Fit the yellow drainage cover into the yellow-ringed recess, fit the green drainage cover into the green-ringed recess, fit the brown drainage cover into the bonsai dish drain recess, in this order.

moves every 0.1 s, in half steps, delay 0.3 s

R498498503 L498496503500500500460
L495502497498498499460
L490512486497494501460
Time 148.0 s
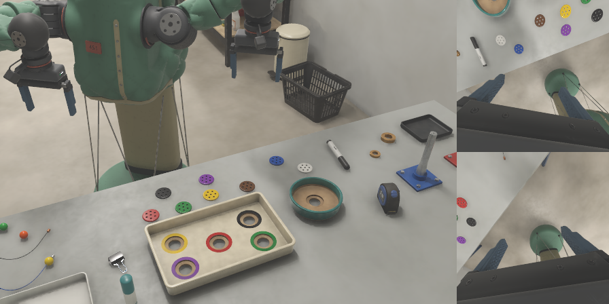C538 R386657501500600500402500520110e269620544 L521648527500600500402500520110e574587642

L479526470496488499460
L469540453491482499500
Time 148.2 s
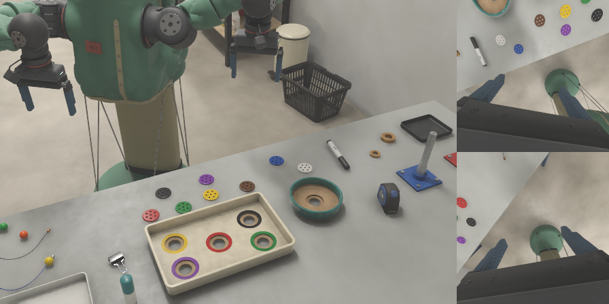C538 R386657501500600500402500520110e269620544 L521648527500600500402500520110e574587642

L460552440489478498500
L456558433488476500500
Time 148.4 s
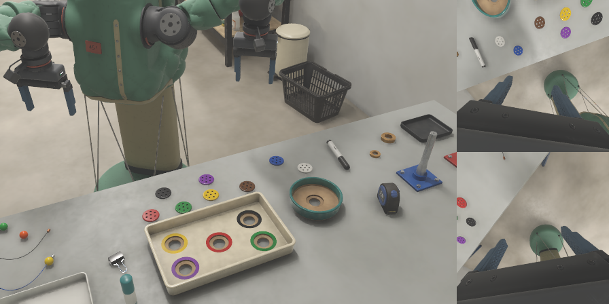C538 R386657501500600500402500520110e269620544 L520650525500600499402500518069e575587640

R498496503 L453562429488474500500e498506398
L453562429487474498500e492502396
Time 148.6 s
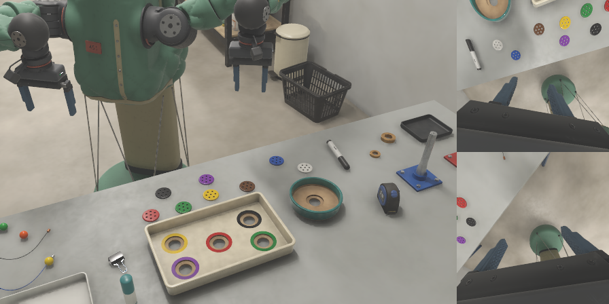C538 R386657501500600500402500520110e269620544 L517655519501600496401501510062e575587634

R498496503 L454560432487474498500e499522396
L456556435486476500500e500528402
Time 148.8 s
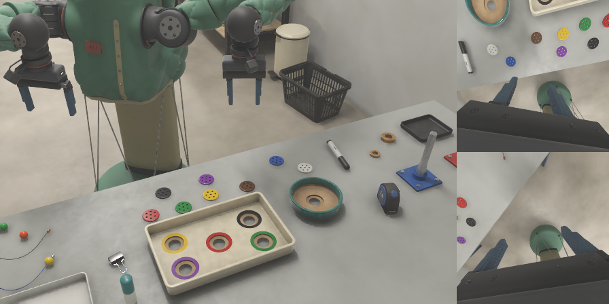C538 R386658501500600500402500520110e269620544 L512662511502600493400502502062e575588626

L461554439487476501500
L461554439488476500500
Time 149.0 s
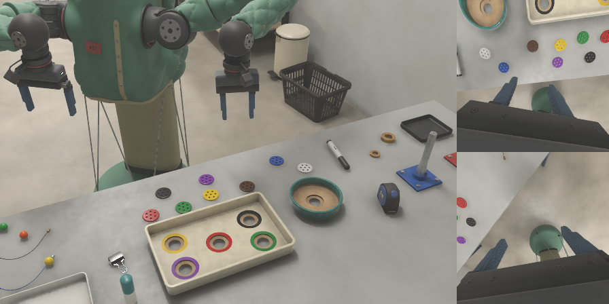C538 R386657501500600500402500520110e269620544 L507669504504599489400503492062e574587616

L461554439489478498500
L462558441489480498500
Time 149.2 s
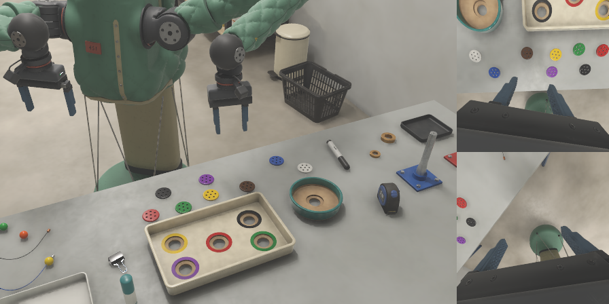C538 R386657501500600500402500520110e269620544 L503675497505599485401502483062e574590607

L462566441488480500500
L465570448490484501500e465514403
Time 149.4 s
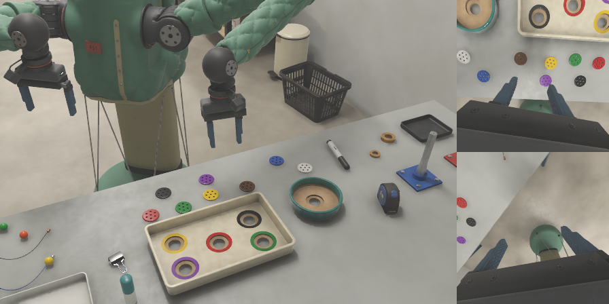C538 R386657501500600500402500520110e269620544 L499681491506598482403502475062e571589598

L471568457493488500500e470522411
L481556471e475520429
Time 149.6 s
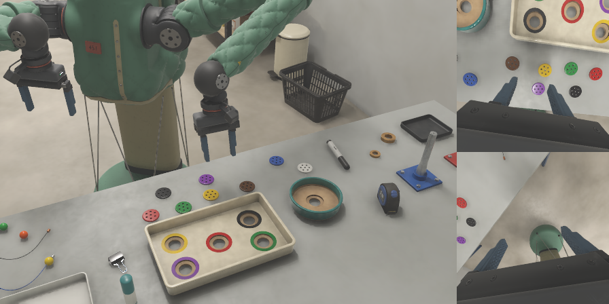C538 R386657501500600500402500520110e269620544 L496687485509598480405502468062e567587589

L488536482497496501500e478508450
L493516493e485504468
